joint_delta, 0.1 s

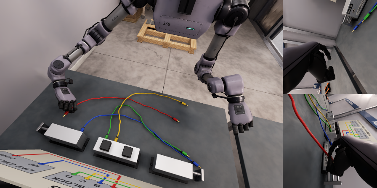R joints 7 46 80 99 -53 -109, 544 -459 66, 65 1 -76, 26 94 24, 2, tips 14 34 108, 22 57 110, 5 45 63, -12 43 56, -28 40 51. L joints -7 3 127 -25 -70 -16, 433 384 163, 16 60 -79, -99 8 -14, 11, tips 16 -28 109, 23 -65 109, 5 -43 74, -11 -40 66, -27 -38 60. Torso joints 531. Base. Camera 780 -50 700, -60 -8 -79, -24 97 9

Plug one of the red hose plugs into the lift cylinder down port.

R607451364487379401499t504516492i499484489m500500501r500499501l500499501 L499502501502499501500i500500500m500500500r500500500l500500500 B500500500
